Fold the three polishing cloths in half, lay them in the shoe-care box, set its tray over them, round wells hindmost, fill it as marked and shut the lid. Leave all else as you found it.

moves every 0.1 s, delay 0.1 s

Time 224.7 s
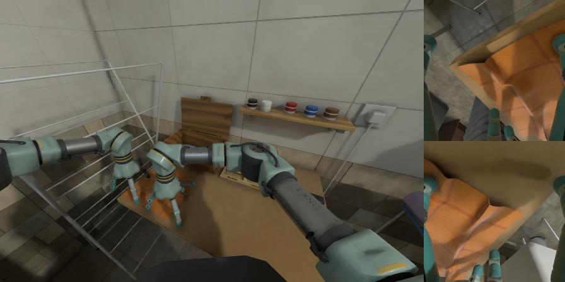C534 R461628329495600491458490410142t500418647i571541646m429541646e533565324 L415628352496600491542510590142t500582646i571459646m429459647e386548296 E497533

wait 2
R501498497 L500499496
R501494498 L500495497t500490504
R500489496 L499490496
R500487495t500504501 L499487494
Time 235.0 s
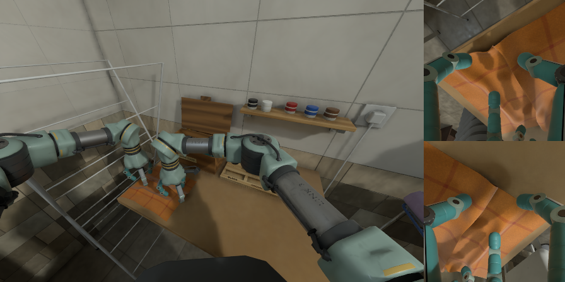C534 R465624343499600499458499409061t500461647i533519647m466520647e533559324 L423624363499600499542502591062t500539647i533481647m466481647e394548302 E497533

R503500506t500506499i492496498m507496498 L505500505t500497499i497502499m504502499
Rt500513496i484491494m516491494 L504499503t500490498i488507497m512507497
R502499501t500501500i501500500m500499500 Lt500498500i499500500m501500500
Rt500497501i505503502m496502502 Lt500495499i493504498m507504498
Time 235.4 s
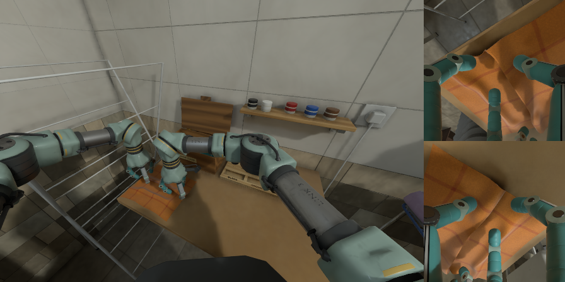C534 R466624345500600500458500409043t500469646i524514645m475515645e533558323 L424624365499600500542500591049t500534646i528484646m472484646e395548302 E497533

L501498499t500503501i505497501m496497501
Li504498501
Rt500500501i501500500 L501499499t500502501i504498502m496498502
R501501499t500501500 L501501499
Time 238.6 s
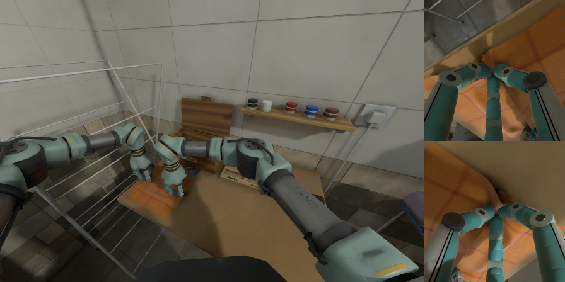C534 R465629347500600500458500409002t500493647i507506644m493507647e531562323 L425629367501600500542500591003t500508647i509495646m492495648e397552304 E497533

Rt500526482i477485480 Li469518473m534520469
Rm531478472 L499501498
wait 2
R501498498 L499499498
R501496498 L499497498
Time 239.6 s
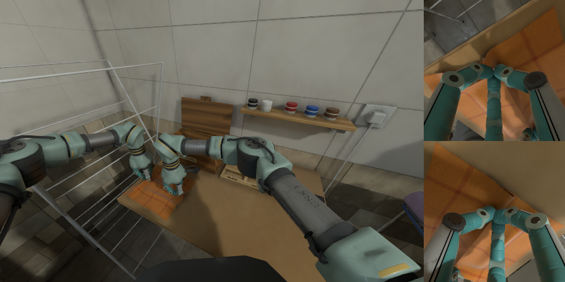C534 R465627347500600500458500409000t500493646i503504642m495509647e531560323 L425627366501600500542500591001t500508647i508495646m493495647e396550304 E497533

R502486499 L500486499
R501488499 L499487499
R501490499 L499490499
R501493498 L499492500
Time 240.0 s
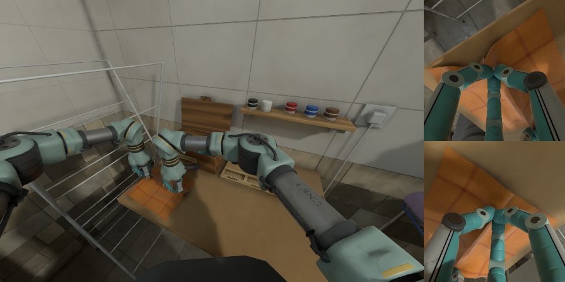C534 R465623347500600500458500409000t500493646i503504642m495509647e531557323 L425623366500600500542500591001t500508647i508495646m493495647e396548303 E497533

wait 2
R502498499 L500498499
L500498499
hold
R502498499 L500497499
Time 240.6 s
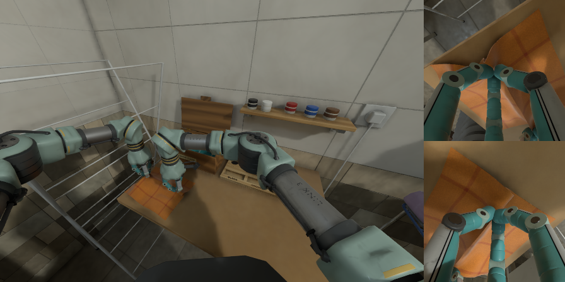C534 R465622347500600500458500409000t500493646i503504642m495509647e531557323 L425622366500600500542500591001t500508647i508495646m493495647e396548303 E497533

R502494499 L500494499
R502489499 L500489499
R503482499 L501482499501499501500
R504476499501500501500 L502475499
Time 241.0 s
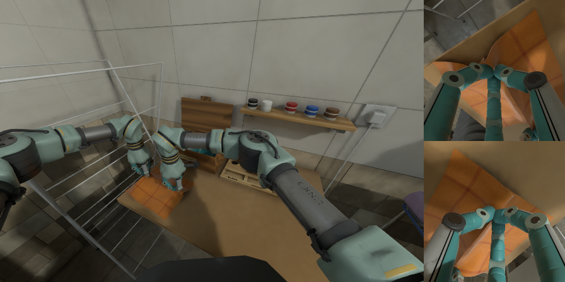C534 R465620347500600500458500409000t500493646i503504642m495509647e531556323 L425620366500600500542500591001t500508647i508495646m493495647e396547303 E497533

R506471499 L504469499501499502500
R507467500501499501500 L506466500
R510466501 L508465500501499503500
R513465502501498501500 L511465500501498504500
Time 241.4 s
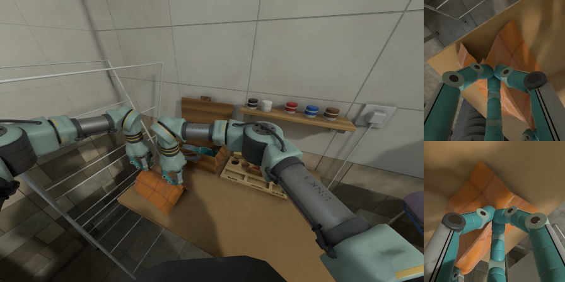C534 R467609348499600501459501409000t500493646i503504642m495509647e534548323 L427609367498600501541500591001t500508647i508495646m493495647e397540303 E497533

R516466503501498501500 L514465500502498504500
R519467504502498502500 L517466501502498504500
R521469505502498502500i480491484m523477475 L520468501502498504500
R521471505501497502500 L521471501502497505500
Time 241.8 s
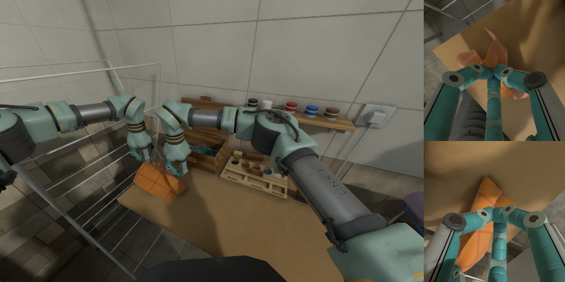C534 R472598349497600503461502408000t500495646i504500641m501509645e541541324 L432598367494600503539500592001t500508647i508495646m493495647e402532304 E497533

R516480503m523477475 L515479500
L509489499501499502500
hold
Rt500524483i479491484m521477476
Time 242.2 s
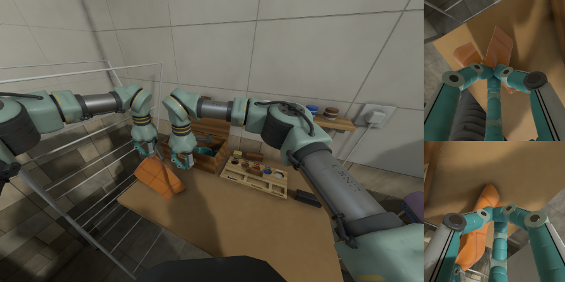C534 R476593350496600503463501407000t500494646i505500641m502509644e544537323 L435593368490599504537500593001t500508647i508495646m493495647e405529304 E497533

Rt500518488i486495490m514481484
Rt500512493i493500496m507485491
Rt500505497i501505501m499490497
Rt500501499i505507504m494493500
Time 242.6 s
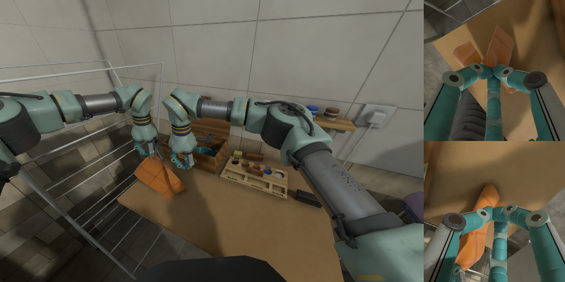C534 R476593350496600503463501407000t500494646i506501641m500510645e544537323 L435593368491599504537500593001t500508647i508495646m493495647e405529304 E497533

Rt500501499i505507504
Rt500500501i506507505m497496501
Rt500500501i503504503
Ri501501501
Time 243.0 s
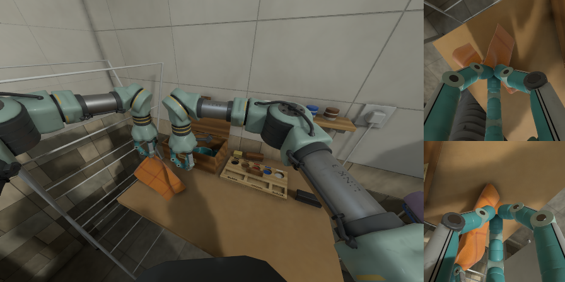C534 R476593350496600503463501407004t500492648i512508646m494505646e544537323 L435593368491599504537500593001t500508647i508495646m493495647e405529304 E497533

Ri499499500
Rt500502499i498498500m500498500
hold
Rt500509495i492495495m508493494
Rt500509494i491495493m509493492 L500499499
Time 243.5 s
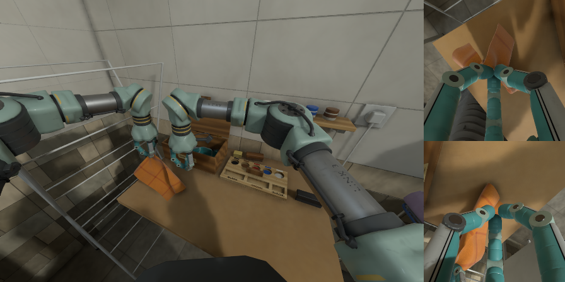C534 R476593350496600503463501407003t500492647i511507646m494504647e544537323 L435593368491599504537500593001t500508647i508495646m493495647e405529304 E497533

R501500499t500495498i502501498m496500497 L499501499
R500503499500501500500t500480500i517510502m479510501 L497503500
R499506498t500470501i523513503m472514502 L495507501500501499500
R498508498499502499500t500475501i519511503 L493510502499502499500
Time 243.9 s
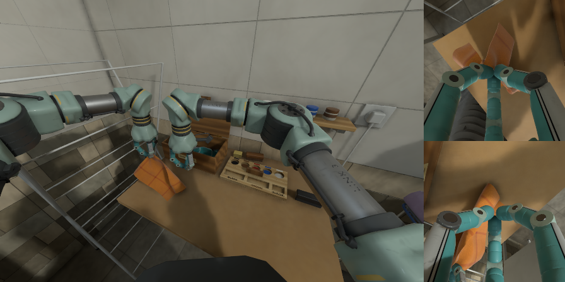C534 R476594351496600503462501407010t500487645i512508644m490506644e544538323 L435594368491599504537500593001t500508647i508495646m493495647e405529304 E497533

R497510498t500487500 L491512502499502498500
R496511499499502499500m496503500 L491513502499502498500
R496512498500502499500 L490515501499502498500
R496512498500502499500i501500500 L492516501499502498500
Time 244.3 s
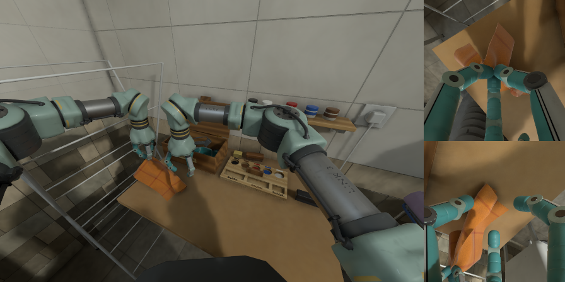C534 R474598350498600502460501408057t500463646i531518647m468518647e541541324 L431599369493600503540500592001t500508647i508495646m493495647e403534304 E497533

R496512498500502499500t500501500 L493516501500502498500
R496512498499502499500 L494516500500502498500
R495512498m501500500 L494516500
R495512498 L494516499499501499500
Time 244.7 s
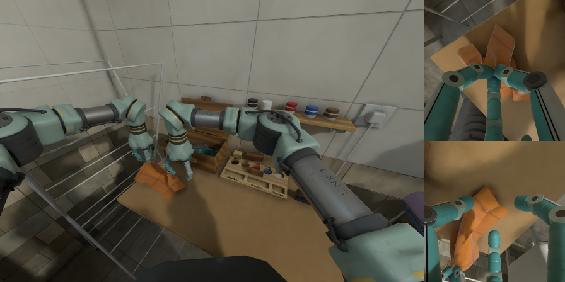C534 R472603350499600501458501409057t500463646i531518647m468518647e539544324 L429605370496600502542500591001t500508647i508495646m493495647e401538304 E497533

R495512498 L495517499499500499500
R495512498500500500500 L496517499499500498500
R494512498 L496518498
R493512497 L496517498500500498500
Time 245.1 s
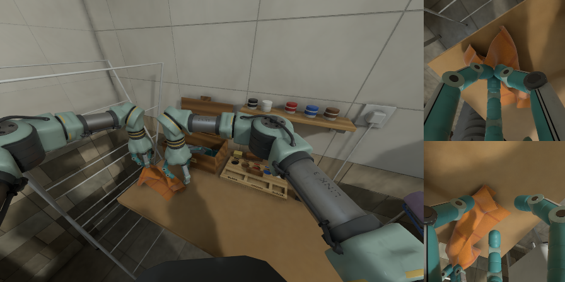C534 R470607350499600501458500409057t500464646i531518647m469518647e536547324 L427612370497600501542500591001t500508647i508495646m493495647e400542305 E497533

R494511497 L497516498
R495509498500500500500 L499513498500500498500
R497506498 L500510498
R498504498 L500506498499500499500
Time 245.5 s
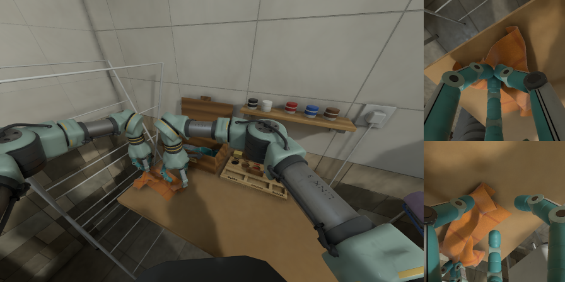C534 R468611349500600501458500409057t500464646i531518647m469518647e534549323 L426617370499600501542500591001t500508647i508495646m493495647e399545305 E497533

L500503498
hold
hold
hold
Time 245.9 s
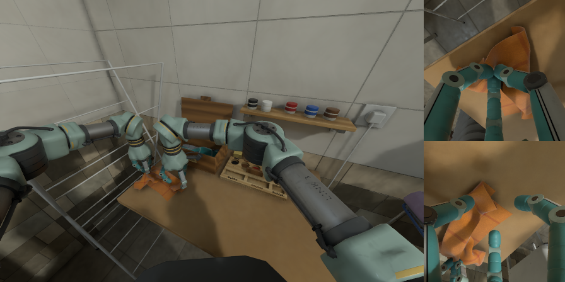C534 R467612349500600501458500409057t500464646i531518647m469518647e533550323 L425619369500600500542500591001t500508647i508495646m493495647e399546305 E497533

hold
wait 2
R499499499500501499500t500505500i496497500m504497500 L501498499
R497499499501502499500 L500497499
R494500500502504498500t500505500i496498500m504497500 L500497500
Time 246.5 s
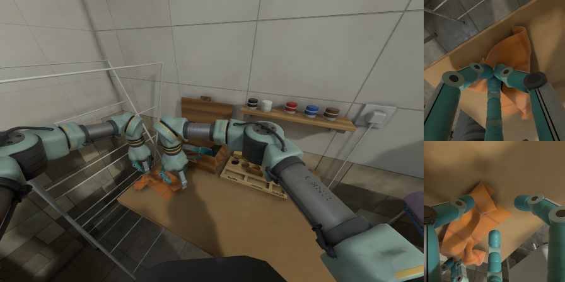C534 R467612349500600500458500409055t500465646i531518647m469518647e533550323 L425619369500600500542500591001t500508647i508495646m493495647e398546305 E497533

R493501500504506498500t500502500m502499500 L499497501
R491503500505507497500t500507498i491495497m509495497 L499496501
R490504500505508497500t500502500i498498500m502499500 L498496502
R489505500505509497500t500507498i492495497m509495497 L498496502
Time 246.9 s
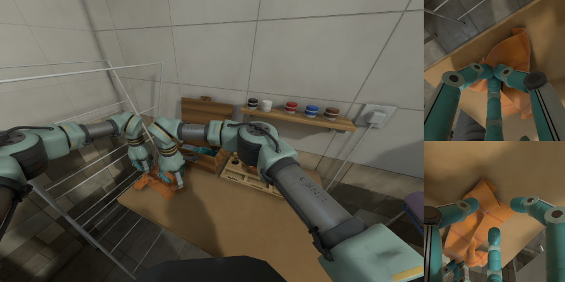C534 R464614350503600505451506413038t500472646i523514645m476513645e527550321 L425619370500600500542500591001t500508647i508495646m493495647e399546305 E497533

R489506500505509497500t500498501i502501501m499501501 L497496502
R490508500506509497500t500498501m498501501 L497497502
R491508501506508497500 L497496503
R491509501505507497500 L497497504
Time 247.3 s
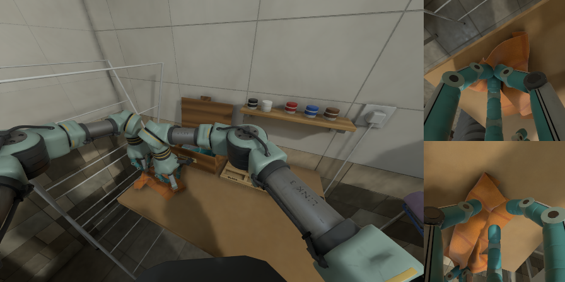C534 R460616350508599510443513419038t500472646i524513646m477513646e521551319 L423618371500600500542500591001t500508647i508495646m493495647e400546305 E497533

R492509501503505498500 L496497504
R493511501 L495497504
R494512501 L495497504
R495514501 L496497503
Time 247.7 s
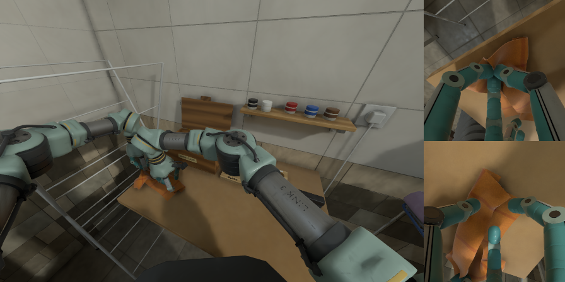C534 R457620352511599513438517423040t500472646i524514646m476514646e515554317 L421617373500600500542500591001t500508647i508495646m493495647e401546306 E497533

R497514500 L498497502
R499513500
R501512499 L500498499
R502509499
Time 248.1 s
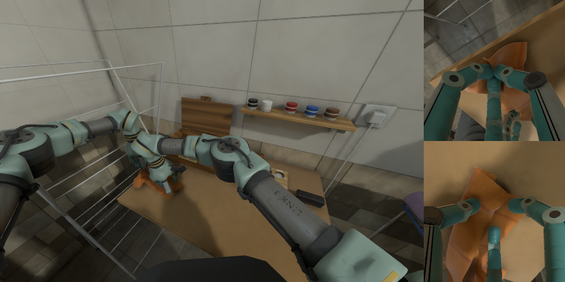C534 R456626352511599513438517423040t500472646i524514646m476514646e513558316 L420617374500600500542500591001t500508647i508495646m493495647e402546307 E497533

R502506499t500504500i497499500m503498500
R502503499t500505500m504498500
R501502499t500505500i497498500m504498500
R502501499t500505500i497498500m504498500
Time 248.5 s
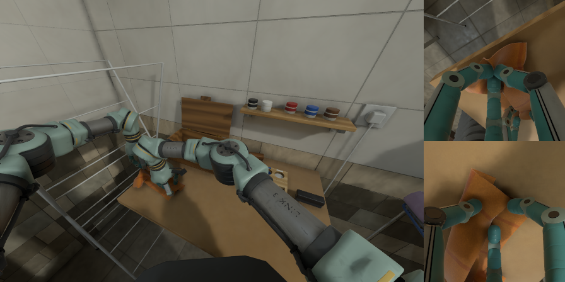C534 R456628352511599513438517423034t500475646i522513646m478512646e513559316 L420617374500600500542500591001t500508647i508495646m493495647e402546307 E497533

Rt500505500i497498500m504498500
R503500500t500505500i497498500m504498500
R503499501t500505500i497498500m504498500
R503499501t500505500i497498500m504498500
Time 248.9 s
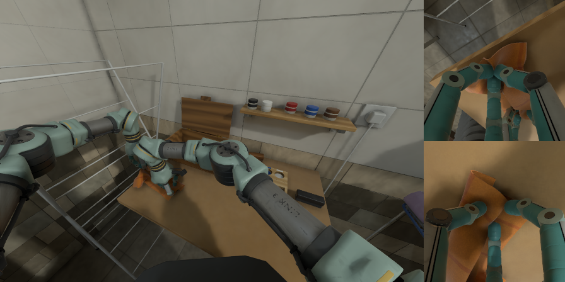C534 R456629352511599513438517423025t500481647i520511646m482510647e513559316 L420617374500600500542500591001t500508647i508495646m493495647e402546307 E497533

R503499501t500505500i497498500m504497500
R503499500t500505500i496498500m504497500
R503499500t500505500m504497500
R503499500t500505500i496498500m505498500
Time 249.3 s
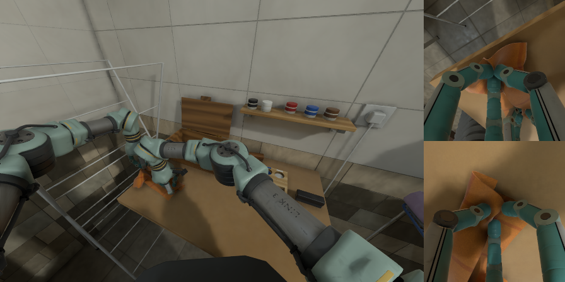C534 R457629353511599513438517423014t500487647i516509646m487507647e514560316 L420617374500600500542500591001t500508647i508495646m493495647e402546307 E497533

R503499501t500505500i496498500m505497500
R503499501t500505500i496498501m505497500
R503499501t500506499i496497500m505497499
R503499500t500506499i495496500m506496499
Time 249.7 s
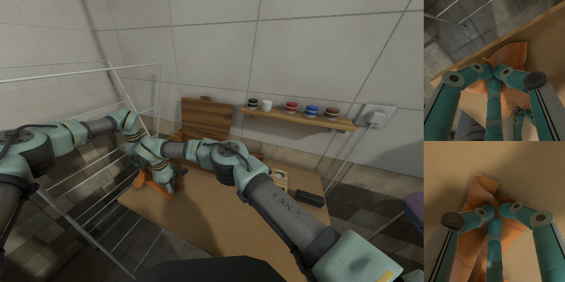C534 R457629354511599513438517423007t500492647i512508647m491506648e514560316 L420617374500600500542500591001t500508647i508495646m493495647e402546307 E497533

Rt500507499i494496499m505497499
Rt500502499i494495499m502498499
Rt500509496i490493495m511493494
Rt500519488i478486484m524485483
